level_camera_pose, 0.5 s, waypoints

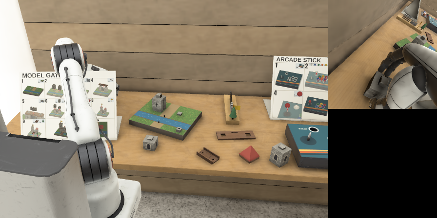R -324 737 1354, 0 99 17, 100 0 -2, 71, tips 21 20 177, 34 113 178, 9 114 178, -14 57 93, -30 56 84. Base. Camera 794, -1 53 85, 100 1 0
R419684589500599517600500498071t500500500i500500500m500500500r500500500l500500500 B500500500

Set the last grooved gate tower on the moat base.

R419684589500599517600500498056t500507500i500492500m500491500r500500499l500500499
